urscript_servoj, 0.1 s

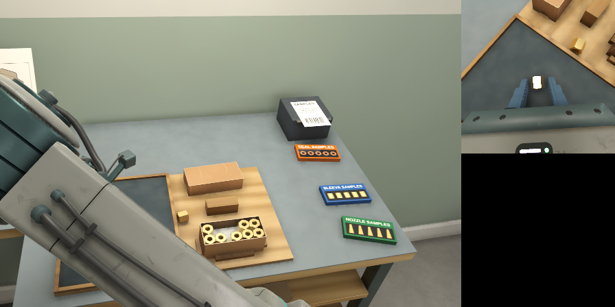R joints -59 54 -36 107 -11 22 95, 557 168 830, 35 -40 -84, -75 -66 0, 35. Torso joints 535. Base. Camera -36 171 1509, 72 -25 -65, -25 -96 9
servoj([-1.0229, 0.9390, -0.6197, 1.8667, -0.1974, 0.3912, 1.6646])
rq_move(173)
set_torso([0.535])
set_base([0.000, 0.000, 0.0000])

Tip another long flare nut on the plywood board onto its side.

servoj([-0.8198, 0.8472, -0.4416, 1.8480, -0.1561, 0.4196, 1.5179])
set_base([0.000, 0.000, -0.0001])
